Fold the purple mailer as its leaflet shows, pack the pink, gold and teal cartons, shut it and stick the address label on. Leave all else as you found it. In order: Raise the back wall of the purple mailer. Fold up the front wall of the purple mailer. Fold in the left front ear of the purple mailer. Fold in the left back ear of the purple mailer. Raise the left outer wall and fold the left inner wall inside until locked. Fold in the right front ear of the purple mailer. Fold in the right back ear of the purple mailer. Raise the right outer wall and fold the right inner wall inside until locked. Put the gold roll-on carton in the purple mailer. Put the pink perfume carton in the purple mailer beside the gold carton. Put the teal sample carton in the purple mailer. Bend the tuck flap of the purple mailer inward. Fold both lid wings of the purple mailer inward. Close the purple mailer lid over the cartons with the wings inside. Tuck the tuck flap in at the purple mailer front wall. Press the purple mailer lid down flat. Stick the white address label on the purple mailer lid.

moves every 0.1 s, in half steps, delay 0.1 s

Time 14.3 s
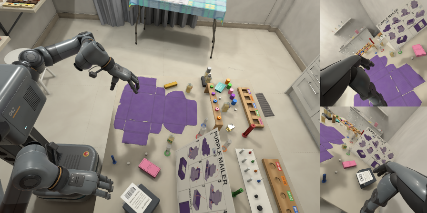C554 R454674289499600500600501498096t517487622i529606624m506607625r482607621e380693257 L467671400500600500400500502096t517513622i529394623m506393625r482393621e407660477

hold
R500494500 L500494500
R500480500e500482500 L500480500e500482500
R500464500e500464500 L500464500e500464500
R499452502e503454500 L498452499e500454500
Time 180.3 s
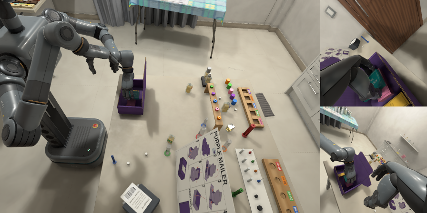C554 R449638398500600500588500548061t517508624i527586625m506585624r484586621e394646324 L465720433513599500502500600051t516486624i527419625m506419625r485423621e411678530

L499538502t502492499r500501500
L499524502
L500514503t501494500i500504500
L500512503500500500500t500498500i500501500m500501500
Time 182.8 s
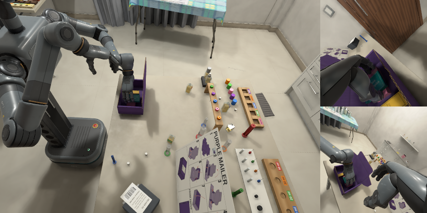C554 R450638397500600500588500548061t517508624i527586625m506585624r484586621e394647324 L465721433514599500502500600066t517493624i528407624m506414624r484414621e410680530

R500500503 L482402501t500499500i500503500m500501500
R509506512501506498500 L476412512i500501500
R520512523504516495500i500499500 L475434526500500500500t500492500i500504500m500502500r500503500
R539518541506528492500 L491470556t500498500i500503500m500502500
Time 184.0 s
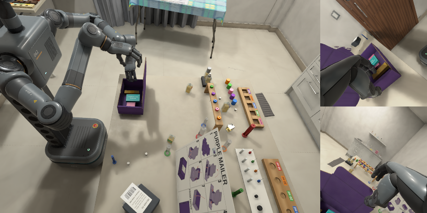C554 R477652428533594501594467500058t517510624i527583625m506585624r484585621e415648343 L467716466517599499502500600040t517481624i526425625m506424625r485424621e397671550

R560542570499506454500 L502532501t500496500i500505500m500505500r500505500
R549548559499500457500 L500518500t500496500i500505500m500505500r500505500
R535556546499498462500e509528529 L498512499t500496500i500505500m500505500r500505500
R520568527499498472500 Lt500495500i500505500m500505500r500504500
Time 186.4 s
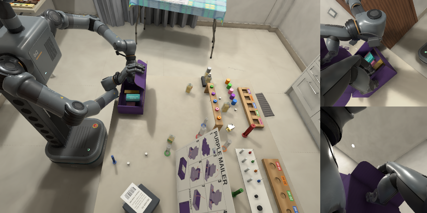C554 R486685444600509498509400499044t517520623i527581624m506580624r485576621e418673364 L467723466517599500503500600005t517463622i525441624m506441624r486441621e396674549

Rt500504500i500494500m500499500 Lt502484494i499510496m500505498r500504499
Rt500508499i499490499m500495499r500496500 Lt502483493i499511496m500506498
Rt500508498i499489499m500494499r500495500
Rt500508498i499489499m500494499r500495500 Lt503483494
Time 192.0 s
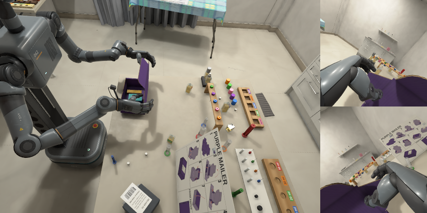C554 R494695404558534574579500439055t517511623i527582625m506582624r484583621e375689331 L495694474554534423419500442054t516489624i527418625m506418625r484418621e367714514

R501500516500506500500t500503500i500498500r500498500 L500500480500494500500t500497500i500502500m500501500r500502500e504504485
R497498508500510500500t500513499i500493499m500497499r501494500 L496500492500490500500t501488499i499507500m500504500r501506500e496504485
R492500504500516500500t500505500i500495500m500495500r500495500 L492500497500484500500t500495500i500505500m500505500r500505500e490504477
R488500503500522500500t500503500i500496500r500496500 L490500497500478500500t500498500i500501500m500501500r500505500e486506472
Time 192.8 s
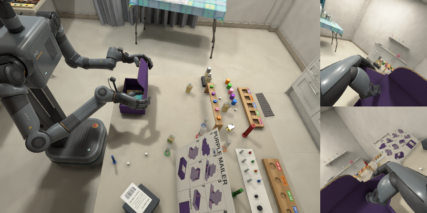C554 R492695408574534558561500421038t517520624i526573625m506575624r485574621e378697341 L493694468572535440436500423035t517478623i526427624m506424624r485425621e365716502

R490500507500522500500t500499500i499495500m500495500 L490500490500478500500i500505500m500506500e500500487
R491500508500520500500i499494500m500495500 L492500491500480500500t500502500i500502500m500505500e501500486
R492500511500518500500i499494500m500495500 L492500491500484500500i500499500m500509500r500501500e504500488
R493500512500514500500i499494500m500495500r500499500 L493500490498486499500i500498500m500505500e505500494
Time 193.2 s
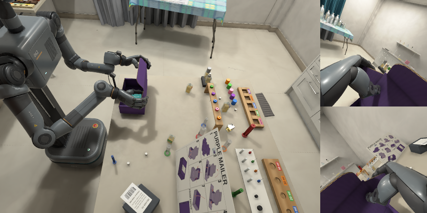C554 R490695409582534545548500412032t517520624i525567625m506569624r485575621e379701348 L491694467581535453449500414031t517478623i526430625m506431624r485422621e365717499

R494500511500510500500t500502500i500499500m500499500r500499500 L494500488498490499500t501494499i500503499m500500499e507498498
R494500511500508500500t501517496i499492497m500496498r500497499 L496500489500494500500t502478495i499512497m500503498r500503499e510498503
Rt503532490i499484494m500492497r500495499 L499500492500496500500t503465489i498520495m500508497r500505499e509498504
Rt504537485i498479491m500489496r500494499 L500500493t503467487i498520494m500510497r500506499
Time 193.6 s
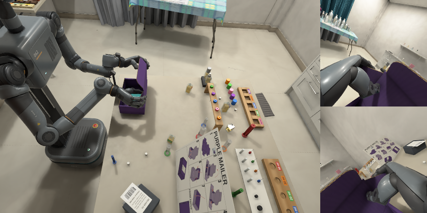C554 R489695410586534538541500409020t517528622i525562624m506567624r485574621e380704352 L490694467584534459456500410018t518468621i525435623m506433623r485423621e366716499

Rt502519493i499489496m500494498 L502502497500502500500t503477489i499516495m500510497r500505500
R504502501500496500500t503515493i499486494m500496498r500496500 L504502501499504502500t503484492i499514495m500510497r500504500e507498520
R505502496500492500500t502506498i499491496m500498499 L506502505499508502500t502491496i499511497m500508498r500503500e511496536
R508502493500488500500t502504500i499490497m500495500 L507504508500512500500t501496499i499507498m500505499e509494542
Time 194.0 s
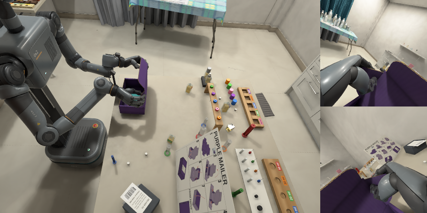C554 R489695410585534540543500410000t517545617i524557622m506562622r485568620e380703352 L490694466584534457454500411000t518455618i525442622m506438623r485430620e367716501

R507502490500486500500t501502500i500495499m500498500r500501500 L507504510502514501500t501498499i500503499m500502499r500500501e503494540
R507502490500486500500t500502499i500499500m500499500r500501500 L507504510500514503500t500497499i500501500m500500499r500499500e501494533
R507502490500486500500t500502498i500501499m500501499 L508504513499514502500t500497499i500499500m500499500
R507502488500486500500t500504498i500499499m500499499r500499500 L509504514500514500500i500500499m500500499
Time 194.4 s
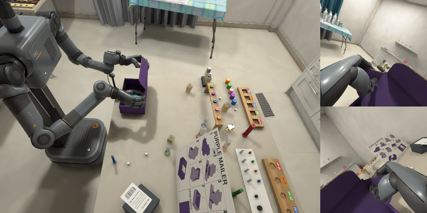C554 R490695409580534549552500415001t517542619i524557623m506561623r486568620e379701347 L491694467578534448445500417001t518457619i525442623m506439623r485430621e368715509

R506502482500484500500t500504499i500499500m500500499r500500499 L507504520500516500500t500497498i500500499m500499500r500499500
R504502475500482500500t500503499i500499500m500501500r500501500 L506504529500518500500t500496498m500500499
R501502461502478501500t500498499i501506500m500508500r499507500e468476456 L502502544499522502500t500500498i500495500m500494500r499494500
R499500444502474501500t500488502i501514501m500511502r499509501e456474452 L500500557498526503500t499511502i501488502m500491501r499492500
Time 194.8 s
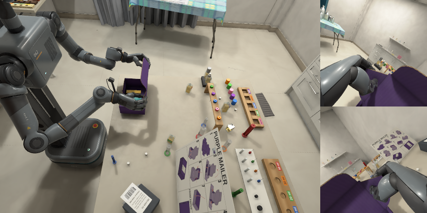C554 R491695406573534559563500422003t517541619i524558623m506562622r485569620e376698340 L492694471571534438434500425003t518459619i525441622m506438622r485429620e368713517

R497498428508476509500t500490502i501512501m500506501r500505501e457454438 L500498577491524508500t499513503i501487502
R496500412518480519500t500488503i501508501m500505501r500503501e466424425 L499498592481520518500t499516504i501490502m500493502r500495501
R499500414523486522500t500490503i500505501m500504501r500504500e475410429 L500496587478514523500t500512503i501494501m500495501r500496501
R500498430520490520500t500485502i501509501m500511501r499510500 L499498572480508520500t500514502i501491501m500491501r499492500
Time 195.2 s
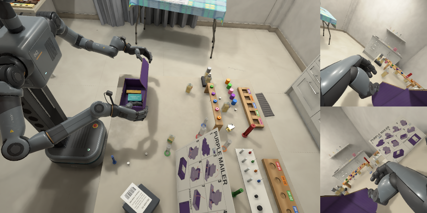C554 R490696390559533574574514434025t517529621i526570624m506571623r485576621e367687327 L491694487556533424423487437028t517473622i526428624m506428624r485421621e365703538

R499500454512494514500t500486502i501510501m500510501r499510500 L499500544486504515500t500513501i501491500m500491500r499492500
R499500482505498506500t500489501i501508500r499506500 L501500518r500495500
R500500497r500501500 Lt500506500i500497500r500499500
Rt500497500r500497500 L500500500r500503500
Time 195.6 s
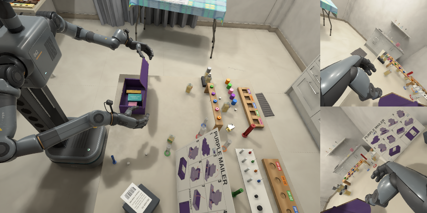C554 R489695382553531579575525439051t517514624i527581625m506581625r484585621e365675320 L491694495551532420423475441051t517486623i527419624m506419624r484413621e365693549

Lr500504500
Lt507498501i500496500m500499501
Lt532482499i502480498m500486502r500496500
Lt551458486i504460489m500464500r498481499
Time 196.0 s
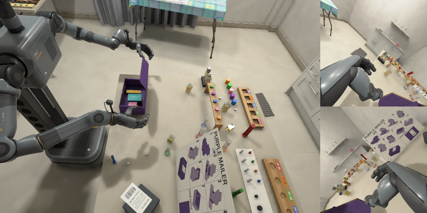C554 R489695382554532578575525439053t517512624i527581625m506581625r484583621e365675320 L491694495551532420423475441054t520487624i527416625m506417625r484417621e365694549

Lt548437468i505451478m500444487r496458491
Lt519429455i504463479m500446477r495452483
Lt490444462m500470483r496464482
Lt482468478i501492492m500489491
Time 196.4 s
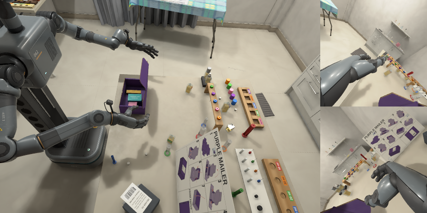C554 R489695382554532578575525439053t517512624i527581625m506581625r484583621e365675320 L491694495551532420423475441041t576418588i532365605m506357611r480371611e365694549

Li501495494m500493493r499491492
Lt494496498i501495495r499494493
Rt506503501i500505500m500502500
Rt533520498i502520498m500512501r500505500 Lt499499500r500497496
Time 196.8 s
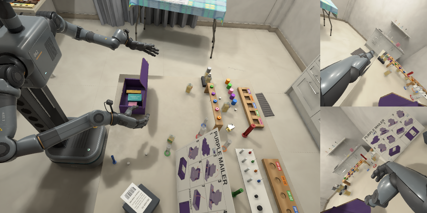C554 R489695382554532578575525439053t517512624i527581625m506582625r484583621e365675320 L491694495551532420423475441028t559397574i533357597m506348602r478357599e365694549

Rt552543485i504540489m500534500r498520499 Lt501500500i500500499r500497497
Rt548563467i505549478m500554489r496542492 Lt499500500i500501500
Rt517570455i504537479m500556477r495548483 Lt498499500i500500499
Rt490554463m500538478r496536482 Lt499500500r500499498
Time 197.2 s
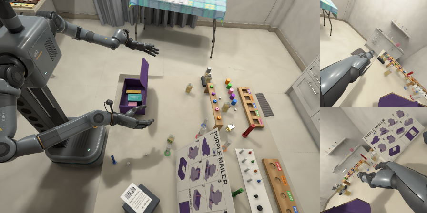C554 R489695382554532578575525439049t574560604i531626611m506625622r481613618e365675320 L491694495551532420423475441028t559397574i533358597m506347602r478355597e365694549

Rt484530480i501509492
Rt490510494i501506493m500506494r499510491 Lr500501500
Rt494504498m500502497r499507493 Li500500501
R497494510502502501500m500500499 L497494490499500502500
